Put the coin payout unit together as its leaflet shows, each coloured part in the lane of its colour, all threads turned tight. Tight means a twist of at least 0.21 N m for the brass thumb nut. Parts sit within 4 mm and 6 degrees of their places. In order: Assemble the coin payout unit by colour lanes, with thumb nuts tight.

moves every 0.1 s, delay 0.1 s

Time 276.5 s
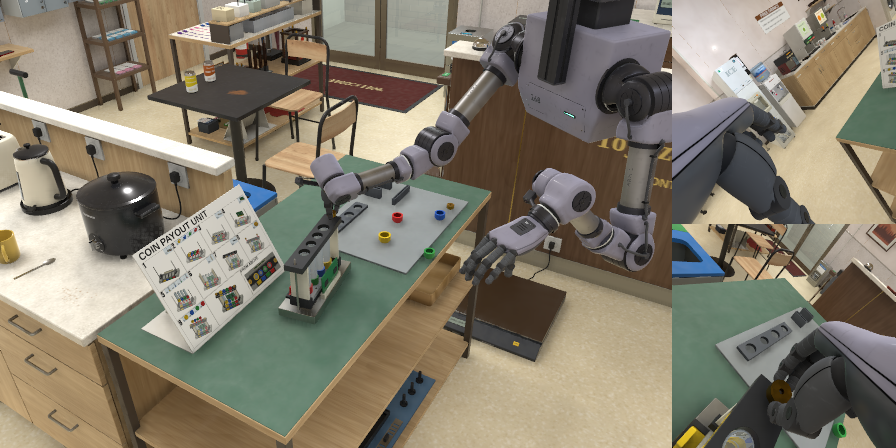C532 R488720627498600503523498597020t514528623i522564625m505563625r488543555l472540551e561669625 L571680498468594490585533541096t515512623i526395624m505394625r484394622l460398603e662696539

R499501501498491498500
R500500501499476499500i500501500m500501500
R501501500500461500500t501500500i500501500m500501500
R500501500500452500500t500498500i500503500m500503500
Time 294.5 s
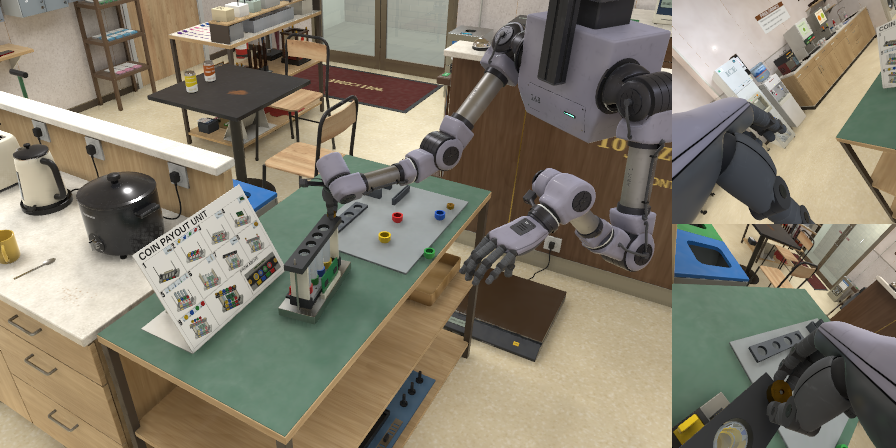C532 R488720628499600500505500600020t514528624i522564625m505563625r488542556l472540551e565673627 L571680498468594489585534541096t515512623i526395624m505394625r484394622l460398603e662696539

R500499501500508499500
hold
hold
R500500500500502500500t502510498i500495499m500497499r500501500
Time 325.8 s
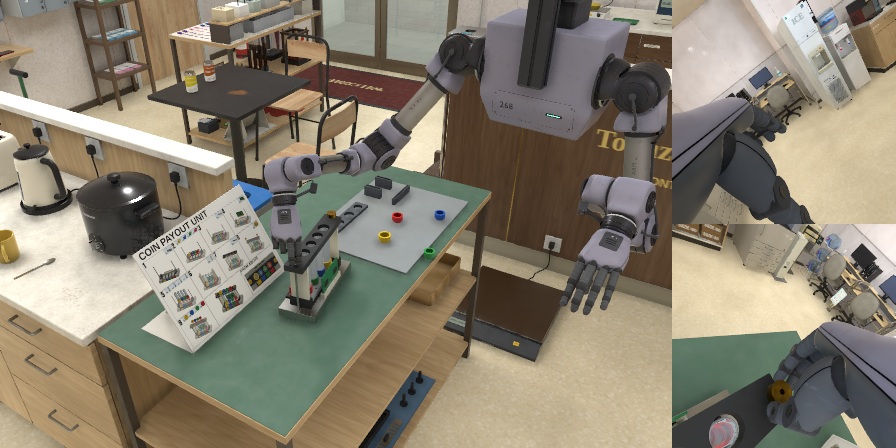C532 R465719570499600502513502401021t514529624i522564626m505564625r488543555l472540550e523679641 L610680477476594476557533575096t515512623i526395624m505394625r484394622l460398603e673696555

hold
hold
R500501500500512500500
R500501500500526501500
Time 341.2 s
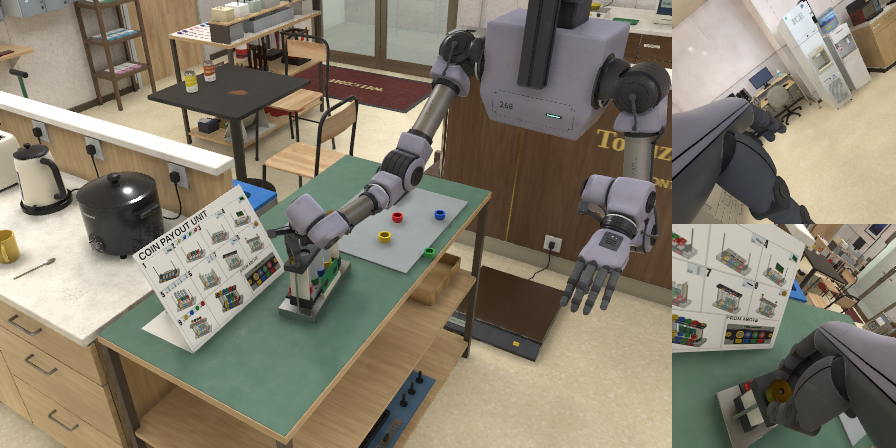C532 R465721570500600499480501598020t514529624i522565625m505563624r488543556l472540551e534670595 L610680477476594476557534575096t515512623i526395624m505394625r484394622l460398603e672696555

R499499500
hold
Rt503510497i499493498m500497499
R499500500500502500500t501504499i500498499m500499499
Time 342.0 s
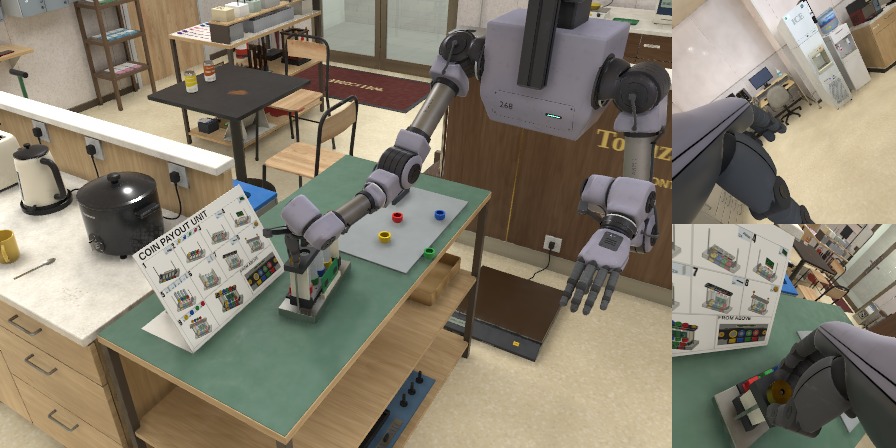C532 R464720570500600500479500598024t514527624i522566625m505565625r488543556l472540551e534669594 L609680477476594476557533575096t515512623i526395624m505394625r484394622l460398603e672696555

R501500500501448500500t500497500i500503500m500503500
R501501500501444500500t500495500i501506500m500506500r500499503l500499502
R501500500500442500500t500495500i500505500m500506500r500498506l501498505
R500500501499442500500t500497500r500498508l501498506
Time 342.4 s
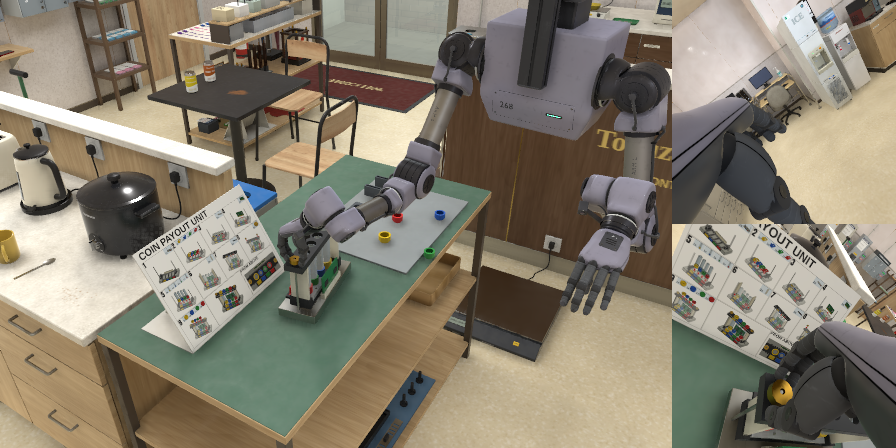C532 R464720570500600500426500567030t515524624i523570625m505568625r488542556l472540551e545683606 L610680477476594476557533575096t515512623i526395624m505394625r484394622l460398603e673696555

R500500501499443500500l500499505
R499500500499442500500m500500501r500500504l500500503
R499500500499442500500l500500502
R500500500499443500500
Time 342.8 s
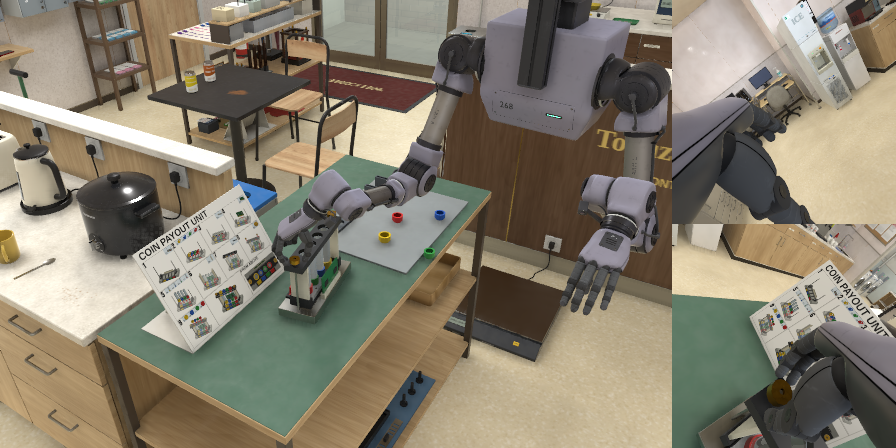C532 R464720570500600501402501482036t515521624i523573625m505572625r489540565l473538558e549691624 L610680477476594476557533575096t515512623i526395624m505394625r484394622l460398603e673696555

R500500500499442500500r500500501
R500500500499443499500
R499499500499443499500
R499499500499443498500
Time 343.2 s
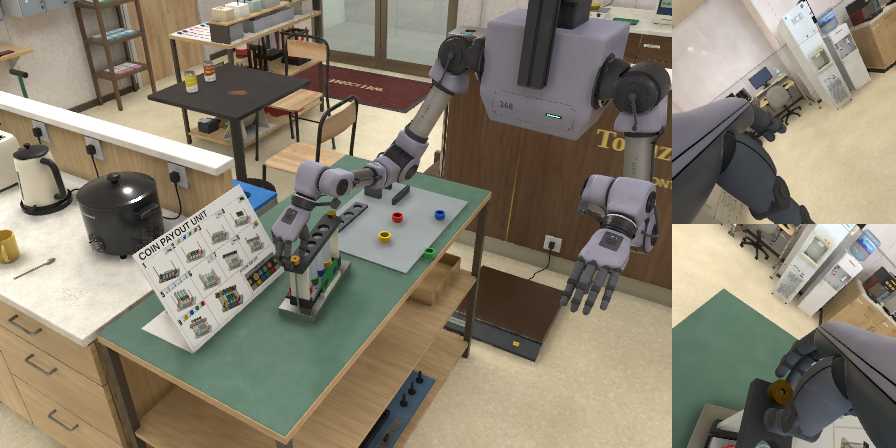C532 R465721570499600502446501416036t515521624i523573625m505572626r489540566l473538559e539689641 L610680477476594476557533575096t515512623i526395624m505394625r484394622l460398603e673696555

R499499500499442498500
R500499500499442498500
R500499500499442498500
R499499500499443498500
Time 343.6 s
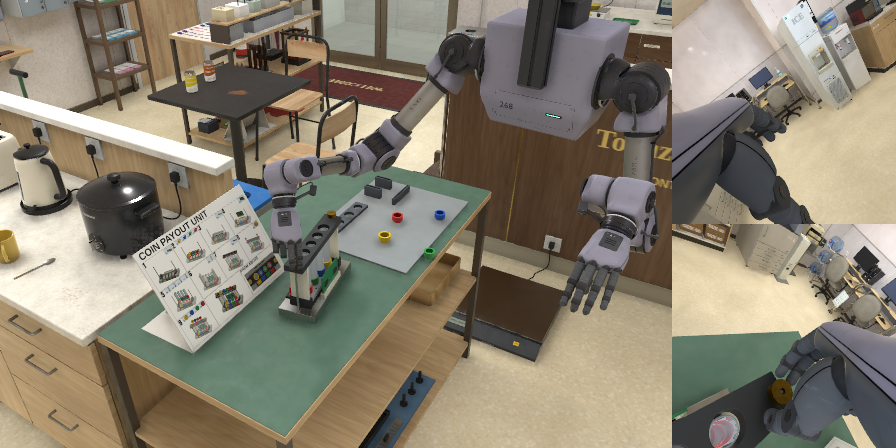C532 R464721570498600501525502403036t515521624i523573625m505572626r489540566l473538559e523679641 L610680477476594476557533575096t515512623i526395624m505394625r484394622l460398603e672696555

R499499499500444498500
R501498498500452498500
R502498498500462499500
R502498500501479499500
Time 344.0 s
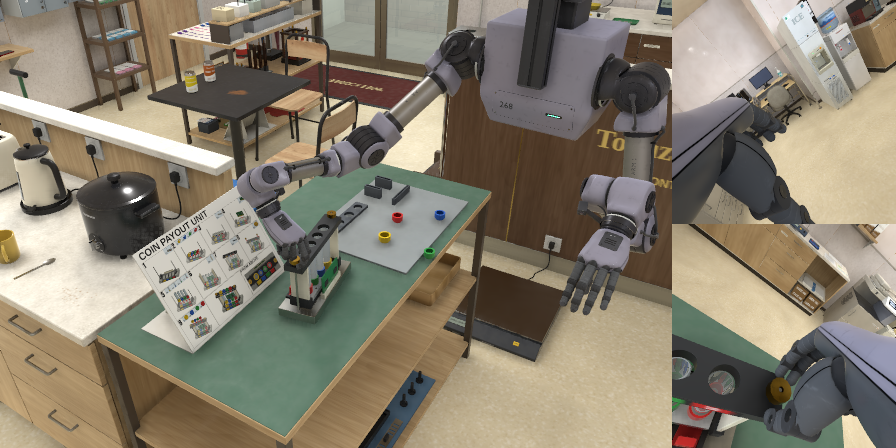C532 R464721570499600499579500439036t515521624i523573625m505572626r489540566l473538559e513665618 L609680477476594476557534575096t515512623i526395624m505394625r484394622l460398603e672696555

hold
R501499501501498499500
hold
hold
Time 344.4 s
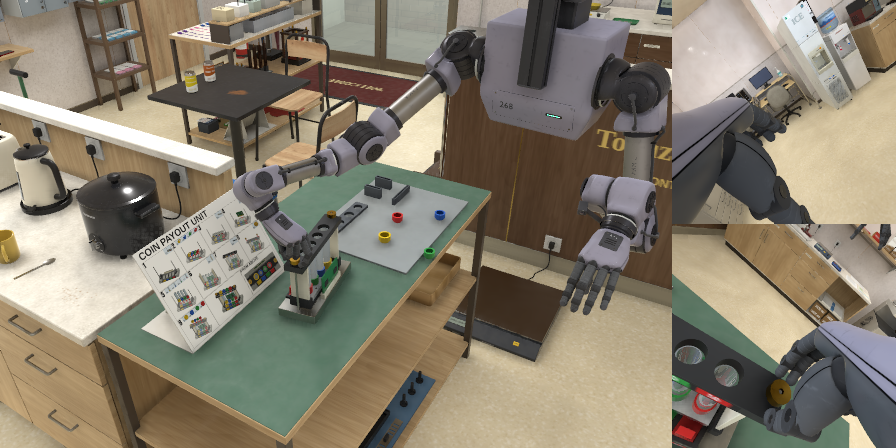C532 R464720570500600500589500455036t515521624i523573625m505572626r489540566l473538559e512658611 L610680477476594476557533575096t515512623i526395624m505394625r484394622l460398603e672696555

R500500500501502500500t500501500i500498500m500498500
R500500500501503500500t500505500i499494500m500494500
R500500500500505500500t500508500i499491500
R500500500500509500500t500510500i499494500m500494500
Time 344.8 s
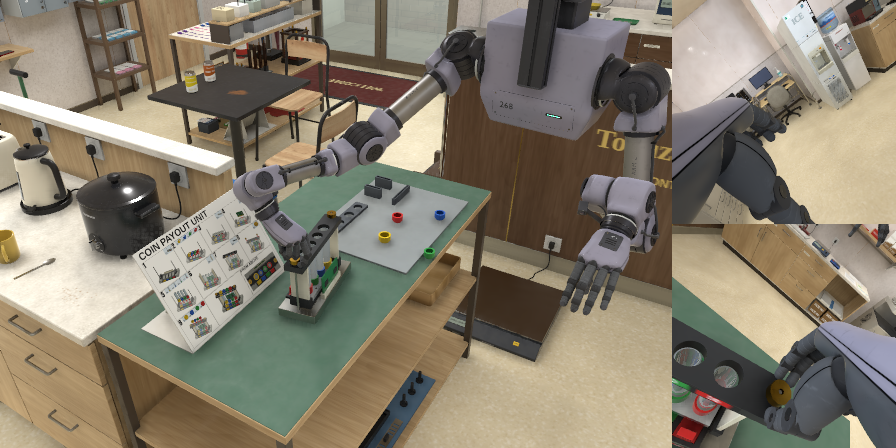C532 R464720570500600501588500453029t515524624i522569626m505568626r489540566l473538559e512659611 L610680477476594476557533575096t515512623i526395624m505394625r484394622l460398603e673696555

R500501500500518500500t500504500i499494500m500494500
R500501500500528500500t501502499i500497499m500498499
R500501501500541500500t502507498i500494498m500498498r500500498l500500499
R500501501500550500500t502513496i499492497m500496497r500500497l500500497
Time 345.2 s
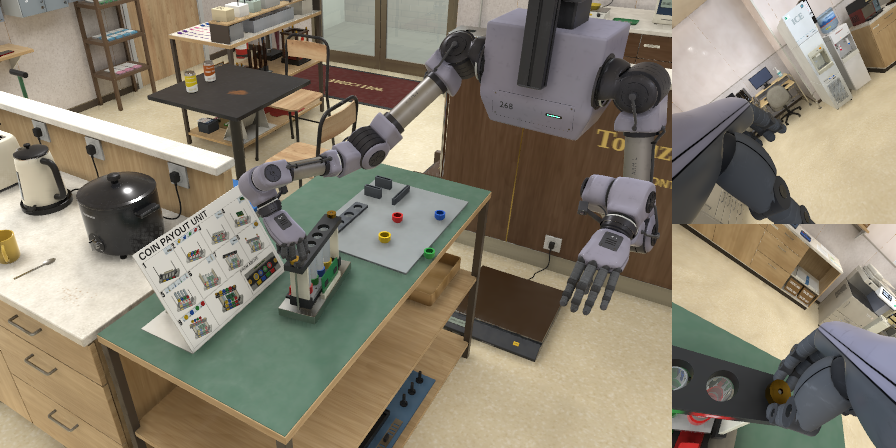C532 R464720570500600501575501433022t514527625i522565626m505563626r489540566l473538559e514666620 L610680477476594476557533575096t515512623i526395624m505394625r484394622l460398603e673696555

R500500501499555500500r500500497
R501500500499556501500t502513497i499491498m500494499r500500497l500500498
R501500500499556501500r500500497l500500498
R500500500499556501500r500500497l500500498
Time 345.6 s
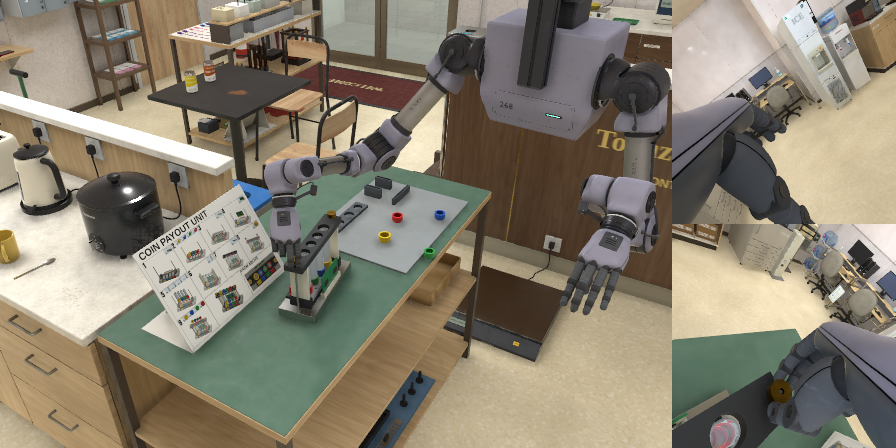C532 R464721570500600502500502400020t514528624i522565625m505563625r489540562l473538556e523679641 L610680477476594476557533575096t515512623i526395624m505394625r484394622l460398603e673696555

R500500500499556501500m500495498r500500497l500500498
R500500500500556501500
R500500500500556501500r500501497l500501498
R500500499500556501500
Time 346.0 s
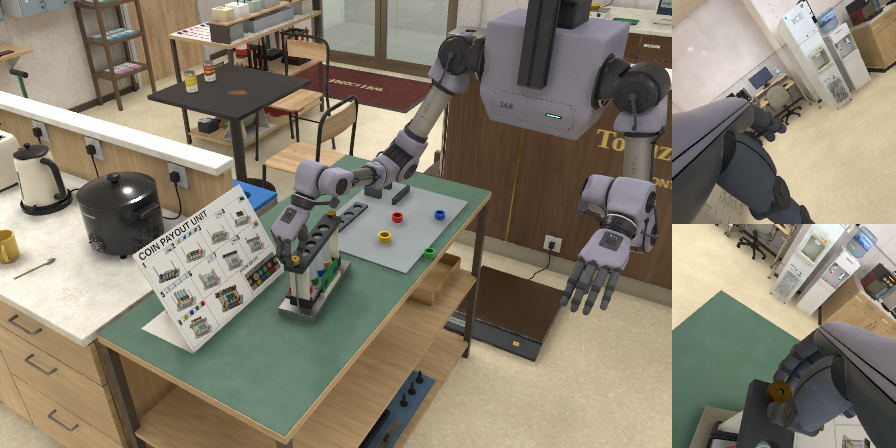C532 R464720570501600500429501430020t514528624i522565626m505563625r488541558l473538554e538689642 L610680477476594476557533575096t515512623i526395624m505394625r484394622l460398603e672696555

R500500499501556501500
R500500499501557500500r500501499l500501499
R500500499501557500500
R500500499502557501500
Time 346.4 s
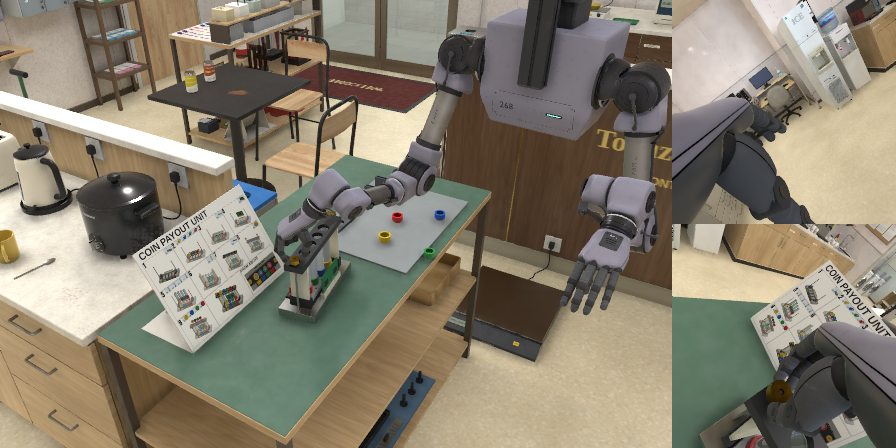C532 R464720570501600499400501500020t514528624i522564626m505563625r488542556l472539552e549691625 L610680477476594476557533575096t515512623i526395624m505394625r484394622l460398603e672696555

R500500499502557500500
R500500499502556500500
R500500499501556500500
R500499499501556500500t504514496r500501500l500501499
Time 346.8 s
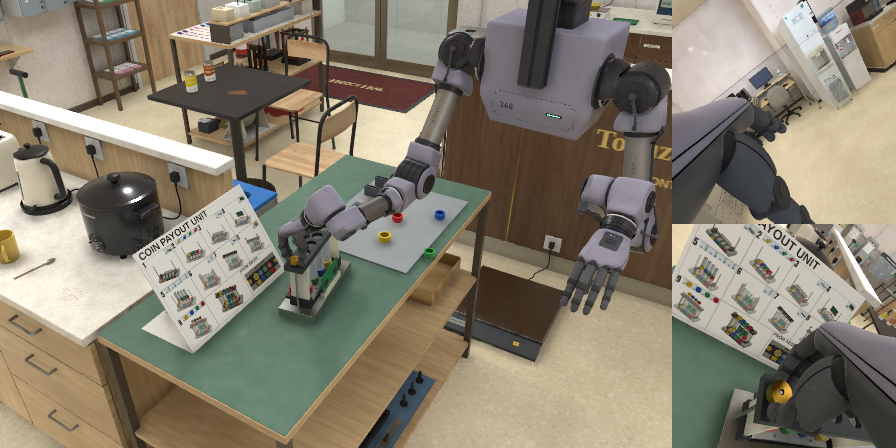C532 R464721570500600499431501572020t514528624i522564626m505563625r488542556l472539552e545684607 L610680477476594476557533575096t515512623i526395624m505394625r484394622l460398603e672696555

R500499499501547500500
R500499499502537499500
R500499500501521499500
R500499500
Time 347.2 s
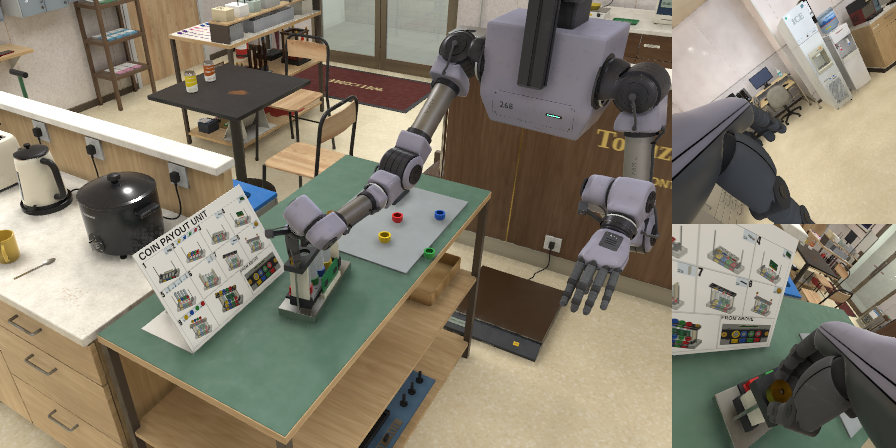C532 R464721570500600500484500599020t514529624i522565626m505563625r488543556l472540551e534670595 L610680477476594476557534575096t515512623i526395624m505394625r484394622l460398603e672696555

R500499500500502500500
hold
hold
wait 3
R499499500
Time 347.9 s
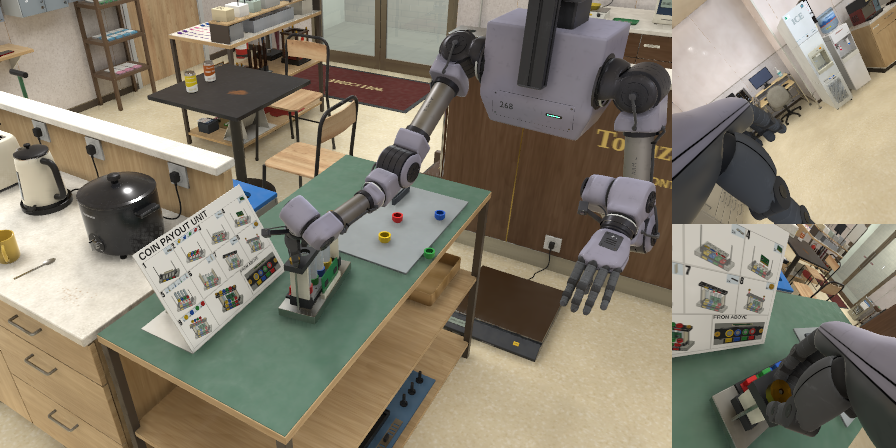C532 R465720570500600500488500599020t515528624i522565626m505563625r488543556l472540551e533667594 L610680477476594476557533575096t515512623i526395624m505394625r484394622l460398603e672696555

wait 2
R499499500500501500500t501507498i500495498m500498499
Rt501500500i500499500m500499500
R499500499500489500500t500499500i500501500m500501500
R499500499500474500500
R500501500500458500500t500499500i500501500m500501500
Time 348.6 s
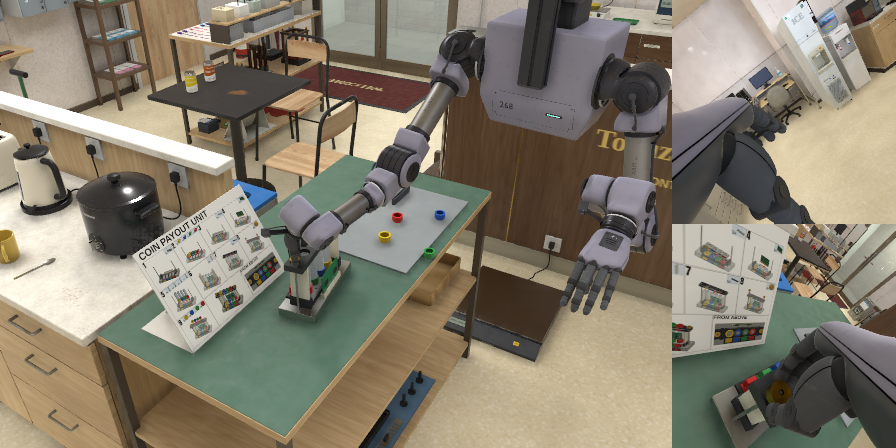C532 R464720570500600500484500599023t515527624i522565626m505564626r488543556l472540551e533668594 L609680477476594476557533575096t515512623i526395624m505394625r484394622l460398603e673696555

R500501500500448500500i500502500
R501501500500443500500t500495500i500505500m500504499
R501501500500444500500t500494500i501507500m500508499r500498504l500499504
R500500501499443500500t500496500i500505500m500506500r500499505
